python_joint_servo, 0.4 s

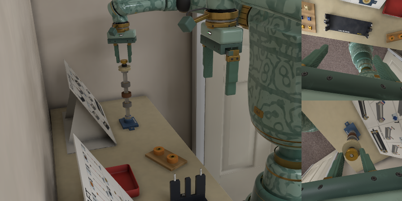R joints 110 57 -106 74 134 -108 159, 528 -432 295, -2 0 -100, 95 -31 -1, 38. L joints 123 57 -94 108 156 -128 100, 420 278 419, 1 -1 -100, 1 -100 1, 110. Torso joints 366. Base. Camera 722 959 671, -20 -91 -37, -97 23 -4
right.servo_j([1.928, 0.988, -1.858, 1.300, 2.336, -1.891, 2.779])
right.gripper.move(0.038)
left.servo_j([2.144, 0.990, -1.641, 1.889, 2.726, -2.241, 1.741])
left.gripper.move(0.110)
torso.move(0.366)
base.move(0.000, 0.000, 0.000)

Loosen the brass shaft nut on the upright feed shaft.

right.servo_j([1.927, 0.988, -1.856, 1.302, 2.335, -1.892, 2.771])
right.gripper.move(0.024)
